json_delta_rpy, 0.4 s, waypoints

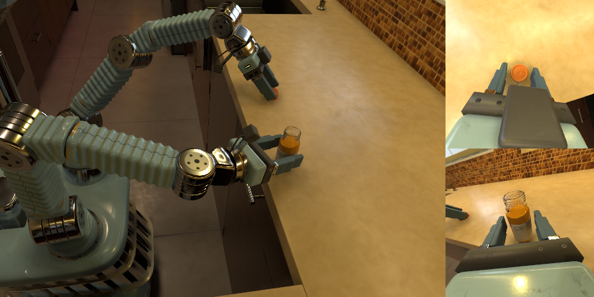R 599 -289 962, 93 34 -14, 34 -94 0, 58. L 648 -19 938, 60 -25 -76, -39 -92 0, 52. Camera 345 -772 1441, 17 71 -68, 98 -17 7

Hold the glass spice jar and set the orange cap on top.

{"right": {"position": {"x": 6.3, "y": 2.1, "z": -0.7}, "rotation": {"roll": -0.3, "pitch": -0.6, "yaw": -0.3}, "grip": 0.61}, "left": {"position": {"x": 2.5, "y": -1.5, "z": -4.1}, "rotation": {"roll": -0.2, "pitch": 0.5, "yaw": 0.6}}}
